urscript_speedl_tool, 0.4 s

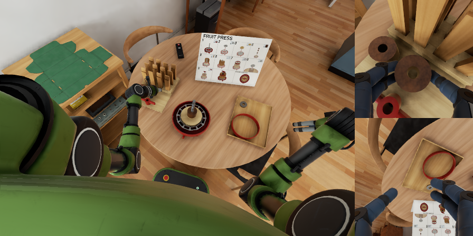R 553 619 251, -3 95 32, -100 0 -9, 55, tips 0 -36 145, 12 36 147, -12 35 147. L -165 829 585, -9 81 58, 99 1 14, 44, tips 0 30 145, 12 -31 146, -12 -32 146. Base. Camera 1619, 0 91 43, 100 0 0

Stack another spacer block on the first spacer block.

speedl(in_tool([0.000, 0.000, 0.000, 0.00, 0.00, 0.00]), a=5) # right
rq_move(144) # right
set_thumb([0.000, 0.000, 0.000]) # right
set_index([0.000, 0.000, 0.000]) # right
set_middle([0.000, 0.000, 0.000]) # right
speedl(in_tool([0.055, 0.071, -0.202, -0.23, 0.01, 0.31]), a=5) # left
rq_move(196) # left
set_thumb([0.000, 0.000, 0.000]) # left
set_index([0.000, 0.000, 0.000]) # left
set_middle([0.000, 0.000, 0.000]) # left
set_base([0.000, 0.000, 0.000])
